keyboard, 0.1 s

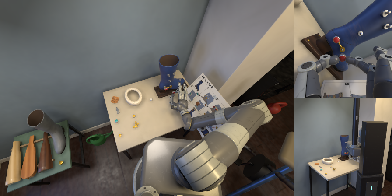R 220 890 589, -29 1 96, 48 -86 15, 16, tips 0 -23 159, 30 98 175, 0 17 161, -30 95 176. Base. Head 5 59. Camera 1004, 0 86 52, 100 0 0

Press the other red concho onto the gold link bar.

> a2 r1 w5 x15
